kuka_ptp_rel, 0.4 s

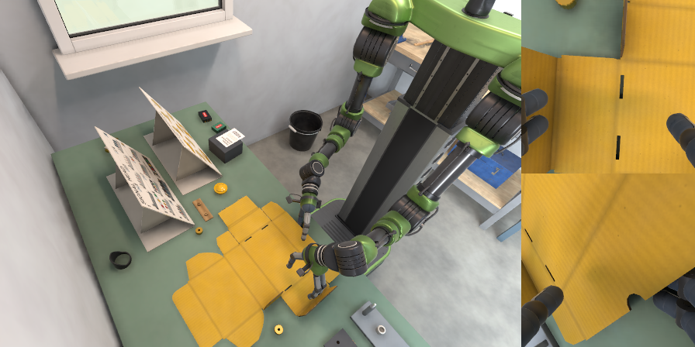R joints -21 -12 106 62 -29 117, 504 29 846, 45 46 -76, -53 -55 -64, 72, tips 0 -45 146, 12 44 147, -12 44 147. L joints 2 22 89 41 -96 94, 647 171 899, 25 0 -97, 2 -100 0, 95, tips 0 57 146, 12 -56 147, -12 -56 147. Torso joints 620. Base. Camera 1017 339 1829, -42 -49 -76, -81 58 8

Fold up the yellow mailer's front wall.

R: GRIP(71.3)
L: PTP_REL {A1 -2.36, A2 1.58, A3 -10.91, A4 -2.20, A5 7.11, A6 -2.91}
L: GRIP(99.7)
L: SET_middle({middle_x 0.0, middle_y 0.5, middle_z 0.9})
